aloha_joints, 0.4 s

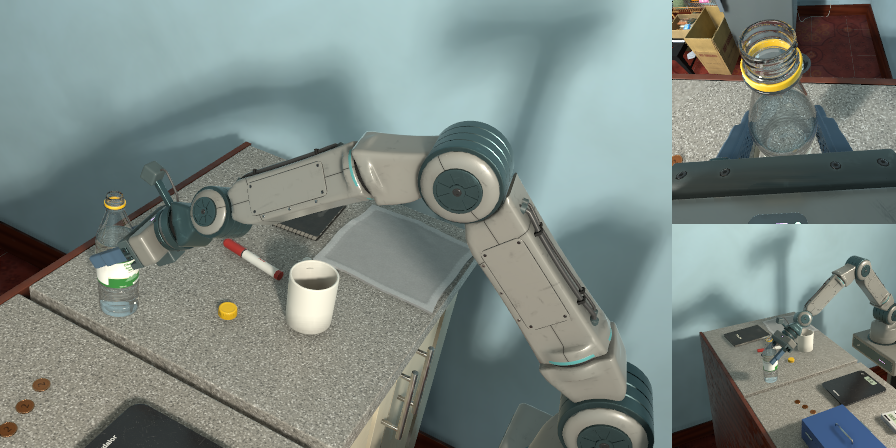R joints -10 36 -2 89 32 1 149, 796 111 113, 81 12 -58, 14 -99 0, 58. Torso joints 444. Camera 128 805 824, 33 -76 -56, -87 -48 13
[-0.176, 0.624, -0.036, 1.550, 0.567, 0.021, 2.595, 0.53, 0.444]

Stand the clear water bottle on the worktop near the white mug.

[-0.181, 0.512, -0.030, 1.677, 0.579, 0.001, 2.582, 0.49, 0.444]
